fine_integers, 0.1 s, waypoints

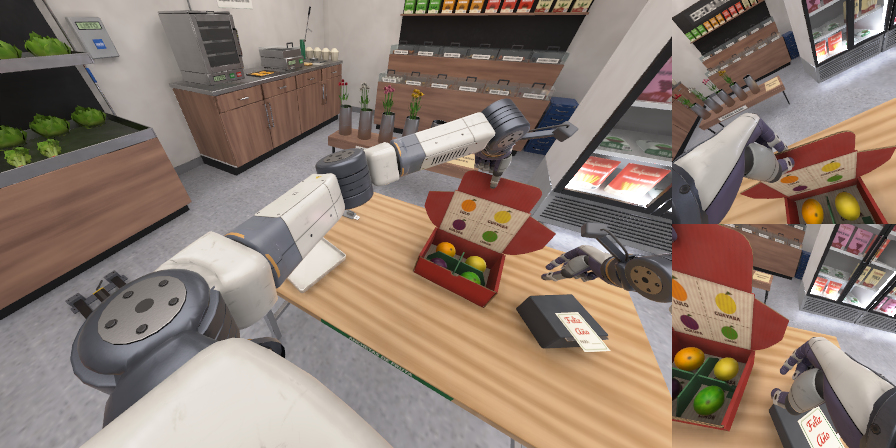R 714 -105 168, 4 36 -93, 100 -5 2, 14, tips 15 27 124, 15 67 125, 7 44 74, -10 40 66, -21 39 59. L 794 102 300, 15 -21 -97, -96 -25 -9, 0, tips 15 -39 124, 17 -50 125, 7 -44 66, -9 -41 58, -21 -40 53. Base. Head 43 42. Camera 111 57 629, 54 50 -67, 68 -73 0
71425,-10468,16785,-20828,-19775,-4057,1350,1481,2685,12411,1520,6671,12533,668,4399,7368,-972,4031,6578,-2145,3886,5947,79421,10201,29979,24010,-18729,3778,0,1491,-3851,12423,1719,-5038,12537,651,-4390,6595,-945,-4050,5831,-2120,-3991,5320,0,0,0,7489,7398

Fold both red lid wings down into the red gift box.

71397,-10392,16738,-20789,-19779,-4039,1341,1472,2610,12367,1456,6566,12465,659,4408,7297,-987,4018,6522,-2115,3868,5964,79141,10213,30166,24163,-18958,4286,19,1794,-6023,11532,2034,-3066,11605,649,-4385,6495,-953,-4105,5720,-2095,-4032,5271,4,-1,0,7423,7394
